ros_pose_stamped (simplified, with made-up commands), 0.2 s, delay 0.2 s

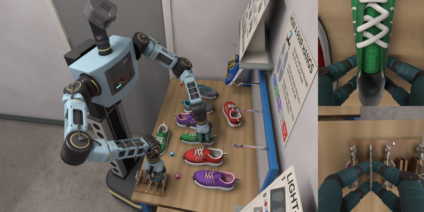R 410 -239 856, 3 -9 -100, -96 -28 0, 0, tips 19 -6 130, 19 7 130, -19 6 131, -19 -7 131. L 523 104 822, 18 5 -98, -28 96 0, 30, tips 18 24 129, 19 -22 130, -19 -23 129, -19 22 129. Base. Camera 806 -667 1835, -44 59 -67, 86 50 -12
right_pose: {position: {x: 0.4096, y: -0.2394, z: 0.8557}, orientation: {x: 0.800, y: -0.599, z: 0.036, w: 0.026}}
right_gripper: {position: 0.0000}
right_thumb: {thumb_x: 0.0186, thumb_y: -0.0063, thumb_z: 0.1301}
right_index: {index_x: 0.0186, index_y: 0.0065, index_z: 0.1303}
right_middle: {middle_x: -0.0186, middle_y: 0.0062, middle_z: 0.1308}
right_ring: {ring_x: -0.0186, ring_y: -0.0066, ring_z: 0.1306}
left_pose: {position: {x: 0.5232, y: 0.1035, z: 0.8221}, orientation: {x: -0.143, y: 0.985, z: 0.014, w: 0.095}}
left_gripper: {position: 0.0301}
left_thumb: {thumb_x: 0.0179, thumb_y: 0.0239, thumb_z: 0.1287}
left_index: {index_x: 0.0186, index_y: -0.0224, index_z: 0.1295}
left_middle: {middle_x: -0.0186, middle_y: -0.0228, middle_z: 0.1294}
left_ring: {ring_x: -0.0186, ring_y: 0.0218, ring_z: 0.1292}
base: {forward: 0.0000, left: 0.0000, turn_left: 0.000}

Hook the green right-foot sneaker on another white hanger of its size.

right_pose: {position: {x: 0.4097, y: -0.2396, z: 0.8679}, orientation: {x: 0.800, y: -0.599, z: 0.037, w: 0.026}}
right_gripper: {position: 0.0004}
right_thumb: {thumb_x: 0.0186, thumb_y: 0.0195, thumb_z: 0.1142}
right_index: {index_x: 0.0186, index_y: -0.0286, index_z: 0.1032}
right_middle: {middle_x: -0.0186, middle_y: -0.0320, middle_z: 0.1007}
right_ring: {ring_x: -0.0186, ring_y: 0.0289, ring_z: 0.1024}
left_pose: {position: {x: 0.5227, y: 0.1046, z: 0.8274}, orientation: {x: -0.143, y: 0.985, z: 0.014, w: 0.094}}
left_gripper: {position: 0.0152}
left_thumb: {thumb_x: 0.0182, thumb_y: 0.0043, thumb_z: 0.1218}
left_index: {index_x: 0.0186, index_y: 0.0081, index_z: 0.1148}
left_middle: {middle_x: -0.0186, middle_y: 0.0097, middle_z: 0.1132}
left_ring: {ring_x: -0.0186, ring_y: -0.0097, ring_z: 0.1132}
